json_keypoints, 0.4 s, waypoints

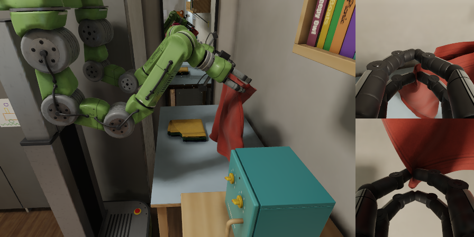R 645 -137 1201, 84 11 -53, -13 99 0, 0, tips 18 -9 145, 18 5 143, -18 5 143, -18 -5 143. L 647 62 1203, 84 -20 -50, -23 -97 0, 0, tips 19 4 147, 18 -5 147, -18 -5 142, -18 10 146. Base. Camera 401 -803 1444, 2 88 -48, 100 -4 -2
{"right": {"points": [544.8, -150.5, 1264.9, 646.7, -147.0, 1200.9, 644.1, -127.2, 1200.8], "thumb": [18.0, -9.4, 144.9], "index": [18.4, 5.0, 142.8], "middle": [-18.4, 4.6, 142.8], "ring": [-18.4, -4.6, 142.8]}, "left": {"points": [545.8, 86.0, 1263.3, 644.7, 52.6, 1203.2, 649.3, 72.1, 1203.3], "thumb": [18.6, 4.2, 146.8], "index": [18.4, -4.5, 147.4], "middle": [-18.4, -5.4, 142.4], "ring": [-18.4, 9.7, 146.0]}, "base": [0.0, 0.0, 0.000]}

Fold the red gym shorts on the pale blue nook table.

{"right": {"points": [538.2, -151.4, 1234.0, 640.2, -147.9, 1170.0, 637.5, -128.1, 1170.0], "thumb": [18.3, 20.7, 124.9], "index": [18.4, -32.3, 114.3], "middle": [-18.4, -30.6, 115.5], "ring": [-18.4, 30.6, 115.5]}, "left": {"points": [538.1, 87.1, 1232.4, 637.0, 53.6, 1172.4, 641.6, 73.1, 1172.5], "thumb": [18.5, -29.9, 121.2], "index": [18.4, 42.8, 106.2], "middle": [-18.4, 31.6, 114.7], "ring": [-18.4, -33.6, 111.7]}, "base": [0.1, 0.1, 0.000]}
